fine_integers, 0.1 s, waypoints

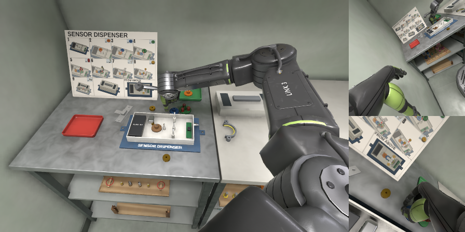R 561 -351 822, 1 1 -100, 77 -64 0, 0, tips 16 37 123, 17 55 125, 7 43 68, -10 41 61, -22 40 55. L 268 414 1075, 0 0 -100, -85 53 0, 96, tips 15 12 123, 21 -106 124, 4 -106 125, -13 -107 122, -28 -104 102. Base. Head -36 45. Camera 87 -47 1333, 57 -41 -71, -59 -81 0
56120,-35075,82163,-28355,-13354,-238,0,1585,3655,12331,1673,5473,12467,664,4328,6837,-968,4081,6060,-2154,4022,5508,26793,41444,107486,15279,-27426,-19,9600,1503,1197,12309,2110,-10565,12424,397,-10619,12530,-1254,-10691,12154,-2814,-10439,10221,0,0,0,-6276,7878

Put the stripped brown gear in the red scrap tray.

56090,-35070,82112,-28358,-13350,-239,0,1487,3737,12430,1670,5223,12585,569,4333,7414,-969,3991,6636,-2059,3931,5988,26736,41434,107518,15404,-27424,-9,9600,1502,1197,12309,2112,-10564,12424,395,-10617,12530,-1257,-10691,12154,-2815,-10438,10222,-10,-13,4,-6254,7876
